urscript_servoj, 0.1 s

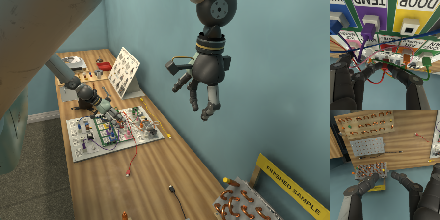R joints 141 20 -127 94 -72 46 65, 539 -144 523, 0 0 -100, 0 100 0, 27, tips 0 -23 145, 23 103 129, 0 21 147, -23 103 129. L joints 32 87 -91 96 11 -4 2, 451 537 87, 67 -8 -74, 0 99 -11, 9, tips 0 15 143, 23 -77 145, 0 -12 146, -23 -84 143. Torso joints 926. Base. Camera 268 -537 807, 34 78 -53, 92 -38 5
servoj([2.4549, 0.3473, -2.2112, 1.6336, -1.2638, 0.7965, 1.1380]) # right
rq_move(201) # right
set_thumb([0.000, -0.023, 0.145]) # right
set_index([0.023, 0.103, 0.129]) # right
set_middle([0.000, 0.021, 0.147]) # right
set_ring([-0.023, 0.103, 0.129]) # right
servoj([0.5593, 1.5191, -1.5903, 1.6802, 0.1966, -0.0758, 0.0375]) # left
rq_move(236) # left
set_thumb([0.000, 0.015, 0.143]) # left
set_index([0.023, -0.077, 0.145]) # left
set_middle([0.000, -0.012, 0.146]) # left
set_ring([-0.023, -0.084, 0.143]) # left
set_torso([0.926])
set_base([0.000, 0.000, 0.0000])

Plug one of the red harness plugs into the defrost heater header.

servoj([2.4545, 0.3469, -2.2116, 1.6328, -1.2637, 0.7966, 1.1375]) # right
set_thumb([0.000, -0.023, 0.144]) # right
set_index([0.023, 0.102, 0.129]) # right
set_ring([-0.023, 0.102, 0.129]) # right
servoj([0.5782, 1.5155, -1.5756, 1.6740, 0.1222, -0.0707, 0.0411]) # left
rq_move(255) # left
set_thumb([0.000, -0.004, 0.135]) # left
set_middle([0.000, 0.019, 0.128]) # left
set_ring([-0.023, -0.088, 0.140]) # left
set_base([0.000, 0.000, -0.0004])
